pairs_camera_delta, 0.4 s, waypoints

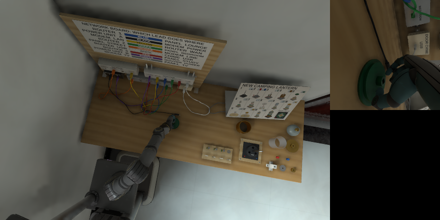R 65 88 1349, 48 25 84, 18 -97 19, 20, tips 13 17 91, 14 62 91, 5 37 62. Base. Camera 1356, 1 -19 -98

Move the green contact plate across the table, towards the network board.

position x=+0 y=+1 z=+5 rotation rx=+0.0 ry=-0.1 rz=+0.0 grip=-4 thumb thumb_x=+0 thumb_y=+3 thumb_z=+0 index index_x=+0 index_y=-4 index_z=+0 middle middle_x=+0 middle_y=+1 middle_z=-1 | base forward=+0 left=+0 turn_left=+0.0
